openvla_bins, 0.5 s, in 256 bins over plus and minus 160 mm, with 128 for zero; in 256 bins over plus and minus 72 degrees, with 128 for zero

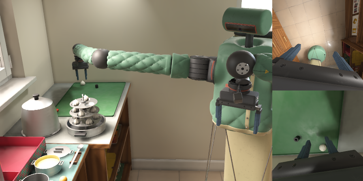R -390 -90 2335, 6 93 35, -100 7 -4, 48. L 330 115 1062, 5 93 36, -84 -16 52, 110. Base. Camera 830, -5 -93 -36

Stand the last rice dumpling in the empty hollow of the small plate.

118 122 178 129 123 126 111 128 128 128 128 128 128 255 128 128 128
